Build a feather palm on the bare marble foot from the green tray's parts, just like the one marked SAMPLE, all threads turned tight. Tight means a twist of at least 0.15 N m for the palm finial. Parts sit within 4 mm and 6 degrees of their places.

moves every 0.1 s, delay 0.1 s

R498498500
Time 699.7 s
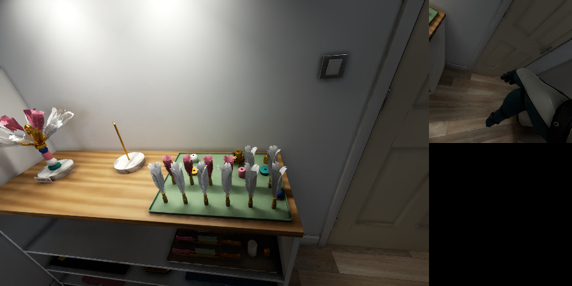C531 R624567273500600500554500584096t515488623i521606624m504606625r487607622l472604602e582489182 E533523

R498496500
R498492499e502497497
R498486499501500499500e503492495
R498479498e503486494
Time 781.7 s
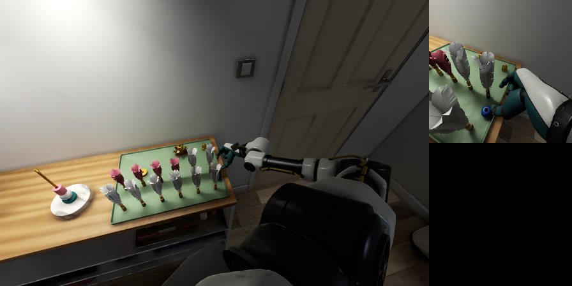C546 R512668374450585482465499594030t515515624i515578625m506543574r490540566l479539559e592593305 E454546

R496510483
R497505491
hold
hold
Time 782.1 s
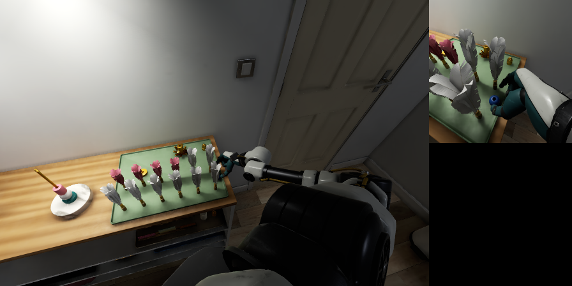C546 R511670371450585482465499593030t515515624i515578625m506543574r490540566l479539559e592597301 E454546

hold
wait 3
R498498500
hold
hold
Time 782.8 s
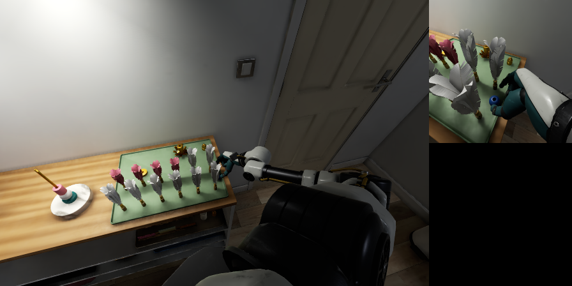C546 R511670371450585482464499593030t515515624i515578625m506543574r490540566l479539559e592597301 E454546

hold
R498503499t500503500i500497500
R497508499t500507499i500493499m500500497r500500497l500501498
R496514499499501500500t500502500i500498500m500501500r500500499l500501500
R495517499t500499500i500501500m500500501r500500501l500500501
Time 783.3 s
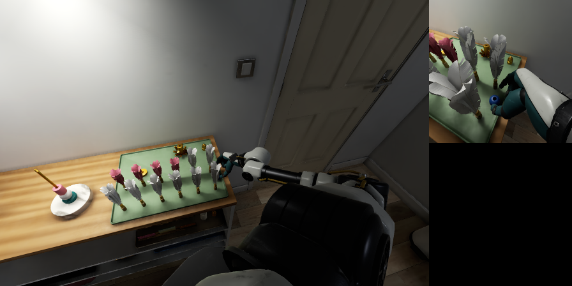C546 R510673371450585482465500593024t515519624i515574625m506544573r490540565l479539558e589602299 E454546

R495518499m500500502r500500502
R495517498500500499500r500500501
R496512498
R497507499
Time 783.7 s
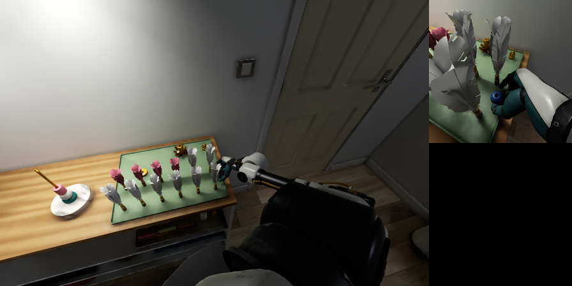C546 R509681371450585481465501594028t515517624i515576625m506544574r490540566l479539560e584609296 E454546

R498502499
hold
hold
hold
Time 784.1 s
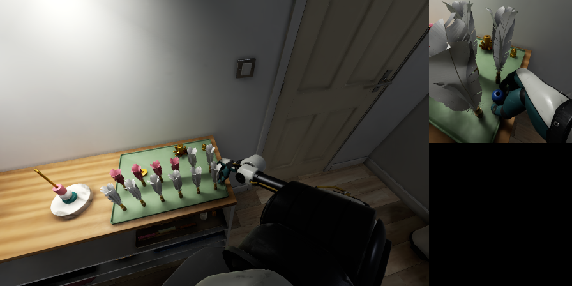C546 R508682371451585481465501594028t515517624i515576625m506544574r490540566l479539560e583610296 E454546

Rt500505500i500495500
hold
hold
Rt500504500i500495500
hold
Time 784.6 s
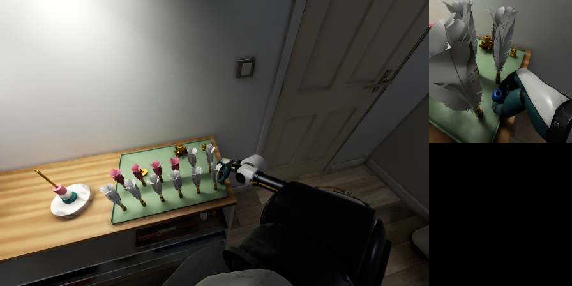C546 R508682371451585481465501594020t515522624i515571625m506544574r490540566l479539560e583610296 E454546

Rt500503500i500496500
Rt500499500i500499500
Rt500503499i500496499m500500499r500500499l500500499
Rt500506499i500493498m500500497r500500497l501500497
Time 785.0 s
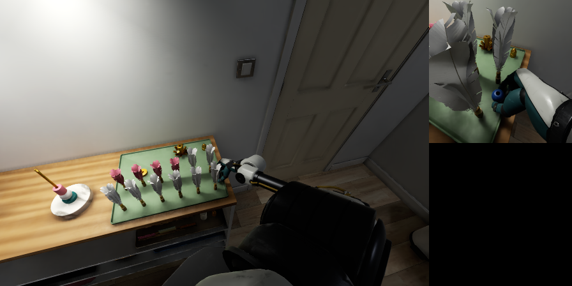C546 R508682371451585481465501594019t515522624i515569625m506544574r490540566l478539560e583610296 E454546

hold
R499497500t500507499m500500497r500500497
R499494501i501495499m500500497r500500497l501500497
R501489505500502500500m500500497
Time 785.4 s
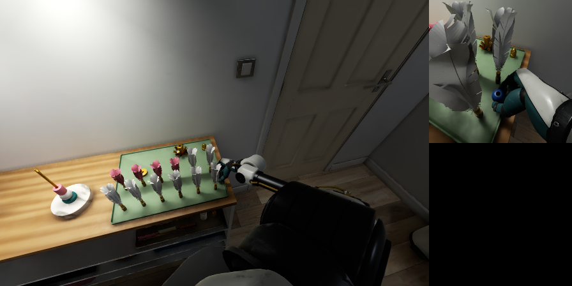C546 R509681371451585481465501594017t515523624i515568625m506544570r490540562l479539556e584610296 E454546

R504483512500504499500m500500497r500500497
R505479522499506499500m500500497r500500497l500501498
R504476532499507499500
R499475538499509498500m500500497r500501498
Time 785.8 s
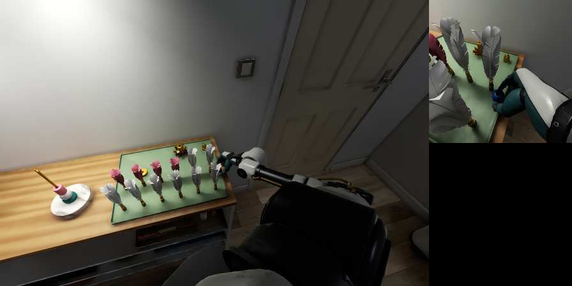C546 R511672382450585485474502597017t515523624i515568625m506544567r490540559l479540553e585605302 E454546

R491474541499510498500
R480474538499511499500m500501498l500501499
R471473531499511499500
R463472523499510499500r499501499
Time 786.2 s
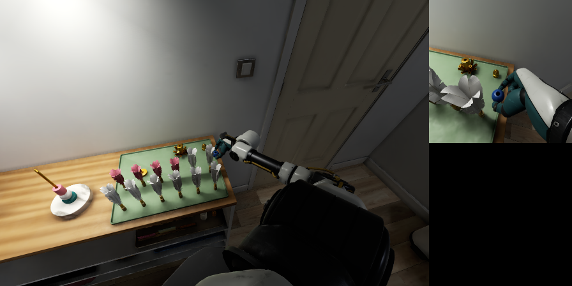C546 R502662397450586491489504599018t515523624i515568625m506545564r490541558l479541553e575609308 E454546

R458471514500510499500
R455472505500510500500
R453472497500510500500
R453472492500510500500
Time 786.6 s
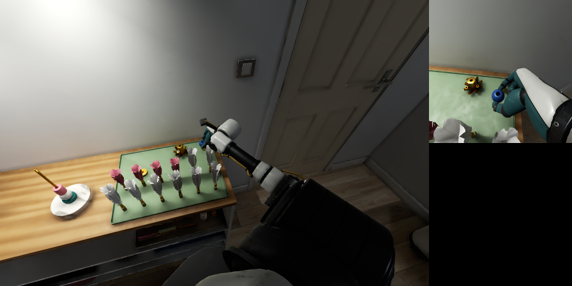C546 R486652399449586497502505600018t515523624i515568625m506545564r490541558l479541552e556619309 E454546

R454472487500509500500
R454472484500509500500
R454472483500509500500
R457474483500509500500
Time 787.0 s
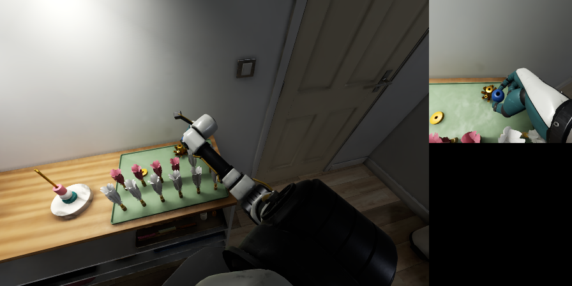C546 R467641394449586503515505599018t515523624i515568625m506545564r490541558l479541552e532625305 E454546

R462477484500508500500
R469481486500507500500
R479486490500504500500
R489491494500502500500
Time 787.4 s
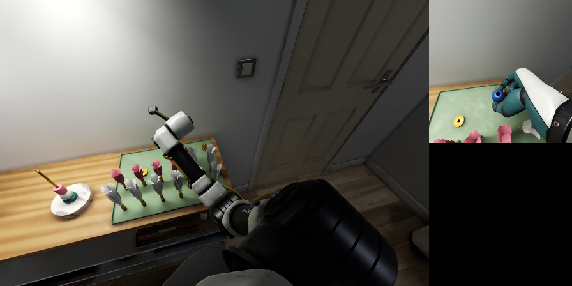C546 R455633389450586508525505597018t515523624i515568625m506545564r490541558l479541552e514625300 E454546

R496495497
hold
hold
hold
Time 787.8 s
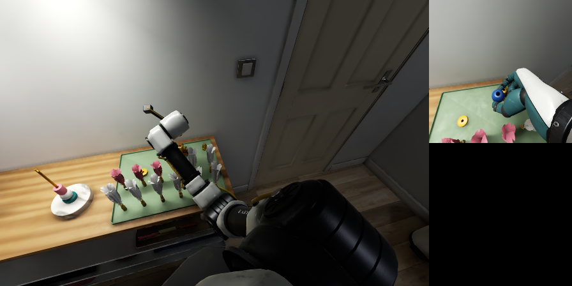C546 R453633389450586508525505597018t515523624i515568625m506545564r490541558l479541552e512625300 E454546

hold
R500498498
R501498498
hold
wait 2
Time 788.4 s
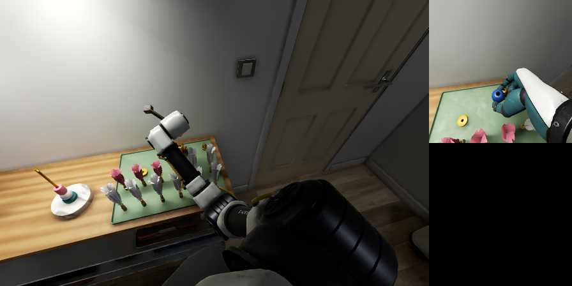C546 R453633389450586508525505597018t515523624i515568625m506545564r490541558l479541552e513625300 E454546

B500500504
B500500515
B500499531
B500499547
B500498559
